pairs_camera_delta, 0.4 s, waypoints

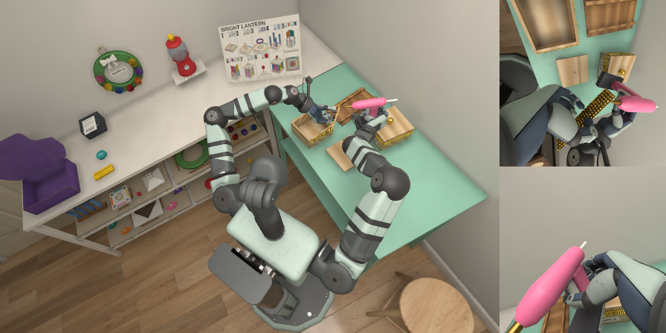R 472 -217 1082, 3 -68 73, 98 -13 -16, 44, tips 12 9 105, 17 65 105, 3 65 105, -11 66 102. L 331 -194 1063, 94 18 -29, -17 -47 -87, 11, tips 14 -22 91, 14 -55 92, 6 -36 57, -8 -32 49. Base. Camera 1173, -20 -46 -86

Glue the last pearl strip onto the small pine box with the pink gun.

R: position x=+9 y=+3 z=-5 rotation rx=+0.1 ry=-0.1 rz=+0.0 grip=-15 thumb thumb_x=+1 thumb_y=+10 thumb_z=-1 index index_x=+0 index_y=-5 index_z=-1 middle middle_x=+0 middle_y=-4 middle_z=-1 ring ring_x=+0 ring_y=-2 ring_z=+0 | L: position x=+1 y=+1 z=-1 grip=-11 thumb thumb_x=+0 thumb_y=-5 thumb_z=-2 index index_x=+1 index_y=+6 index_z=-3 middle middle_x=+0 middle_y=+0 middle_z=+0 ring ring_x=+0 ring_y=+0 ring_z=+0 | base forward=+0 left=+0 turn_left=+0.0
